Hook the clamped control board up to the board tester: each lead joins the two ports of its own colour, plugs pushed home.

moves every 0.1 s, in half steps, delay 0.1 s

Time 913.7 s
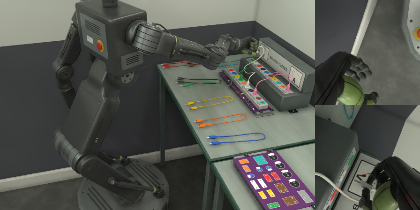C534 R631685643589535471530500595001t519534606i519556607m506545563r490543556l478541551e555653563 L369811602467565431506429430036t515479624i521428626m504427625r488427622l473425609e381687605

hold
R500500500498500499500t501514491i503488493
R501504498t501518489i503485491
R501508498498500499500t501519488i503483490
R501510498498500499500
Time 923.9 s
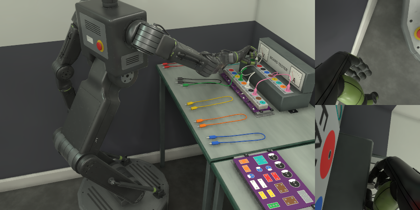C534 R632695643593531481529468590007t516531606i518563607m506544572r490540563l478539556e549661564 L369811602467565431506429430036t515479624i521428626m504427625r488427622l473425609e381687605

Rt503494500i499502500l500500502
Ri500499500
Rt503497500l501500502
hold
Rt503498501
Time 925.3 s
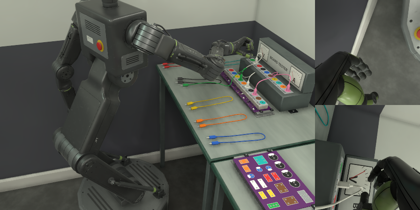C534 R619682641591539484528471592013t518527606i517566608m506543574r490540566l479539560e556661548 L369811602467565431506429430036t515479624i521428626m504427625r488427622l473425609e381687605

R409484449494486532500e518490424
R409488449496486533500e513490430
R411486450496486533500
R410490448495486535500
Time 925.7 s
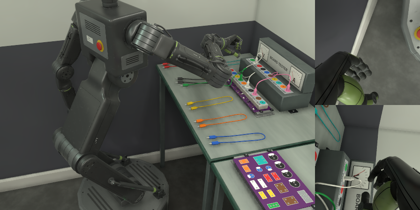C534 R599679630581558492524480595012t517528606i517566608m506543574r490540566l479539560e559659533 L369811602467565431506429430036t515479624i521428626m504427625r488427622l473425609e381687605

R425492436495488535500
R443502421496488533500
R456508408495486535500
R465512402495486535500e494448390
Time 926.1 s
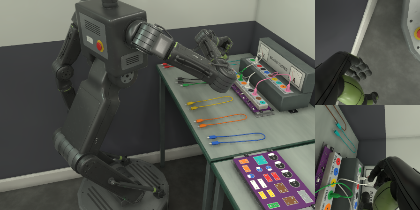C534 R584679618568573497518488598012t517528606i517566608m506543574r490540566l479539560e559656521 L369811602467565431506429430036t515479624i521428626m504427625r488427622l473425609e381687605

R470512402496486533500
R471514401496486533500
R471514401495486535500
R470514402495488535500
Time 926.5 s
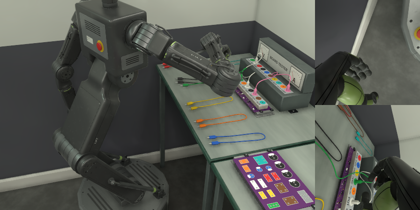C534 R575683594546589500507496600012t517528606i517566608m506543574r490540566l479539560e554639491 L369811602467565432506429430036t515479624i521428626m504427625r488427622l473425609e381687605

R470518402495488535500
R471524404495486535500
R474534407495486535500
R476544411495488535500
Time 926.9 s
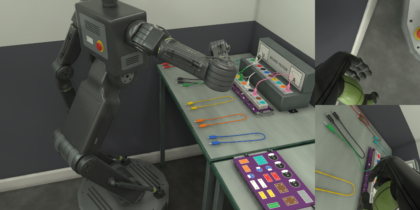C534 R567687573523597500497500600012t517528606i517566608m506543574r490540566l479539560e544623475 L369811602467565432506429430036t515479624i521428626m504427625r488427622l473425609e381687605

R478550415496488533500
R477552417496486533500
R476552418496486533500
R475550420494486532500
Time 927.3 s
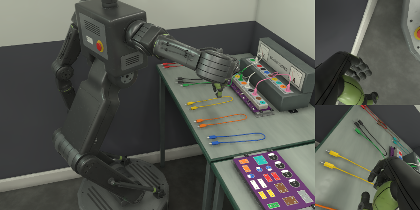C534 R561698554499600499487501599012t517528606i517566608m506543574r490540566l479539560e539615471 L369811602467565432506429430036t515479624i521428626m504427625r488427622l473425609e381687605

R476548426495486530500
R479542437496488528500
R483536452495490523500
R489530469496492517500
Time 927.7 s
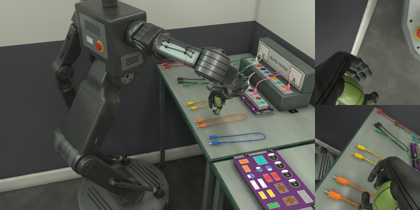C534 R555707539480598495479500598012t517528606i517566608m506543574r490540566l479539560e539616471 L369811602467565432506429430036t515479624i521428626m504427625r488427622l473425609e381687605

R494518484498494511500
hold
R499500502
hold
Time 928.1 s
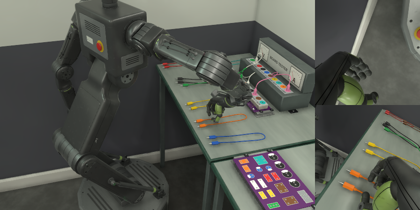C534 R554712534472596493475500597012t517528606i517566608m506543574r490540566l479539560e540618472 L369811602467565432506429430036t515479624i521428626m504427625r488427622l473425609e381687605

hold
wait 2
R501498506
hold
hold
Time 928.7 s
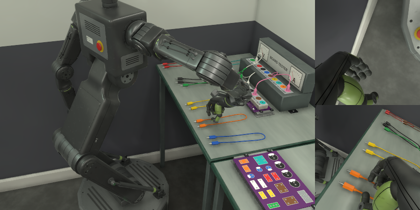C534 R554712535472596493475500597012t517528606i517566608m506543574r490540566l479539560e540619472 L369811602467565432506429430036t515479624i521428626m504427625r488427622l473425609e381687605

R499500502
R489510498
R477518492
R469524490499502502500
R470526488
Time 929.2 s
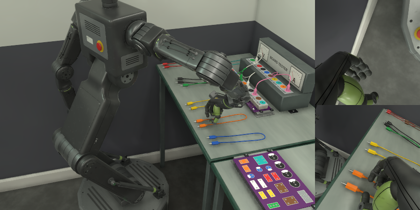C534 R550715533472596493475500597012t517528606i517566608m506543574r490540566l479539560e540618472 L369811602467565432506429430036t515479624i521428626m504427625r488427622l473425609e381687605

R480524490
R491524492
R499520494
R500516496
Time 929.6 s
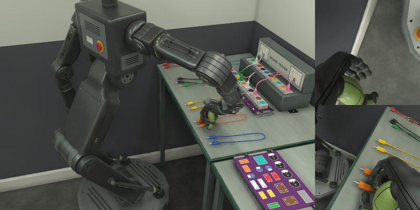C534 R547720531471595493476500597012t517528606i517566607m506543574r490540566l479539560e541620472 L369811602467565432506429430036t515479624i521428626m504427625r488427622l473425609e381687605

hold
hold
Rt500502500i500498500
R500502500t500504500i501495500
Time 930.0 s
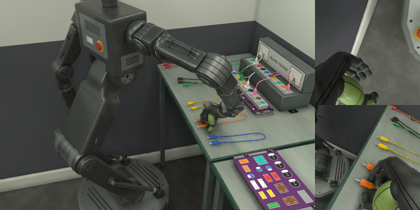C534 R547722530471595493476500597012t518528606i517566607m506543574r490540566l479539560e541620472 L369811602467565432506429430036t515479624i521428626m504427625r488427622l473425609e381687605

hold
R501502503t500503501i501496501
R501504503t500502501i500496501
Rt500502500i500496500
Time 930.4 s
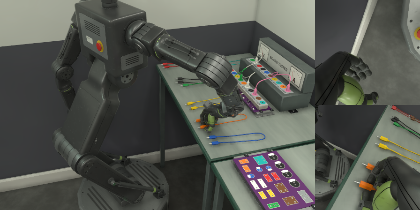C534 R547722530471595493476500597006t518531606i519561608m506543574r490540566l479539560e541620472 L369811602467565432506429430036t515479624i521428626m504427625r488427622l473425609e381687605

Rt499498500i500495500
Ri500497500
Rt500505498i501496498m500500499r500500499l500500499
Rt501513495i502491495m500500497r500500497l500500497
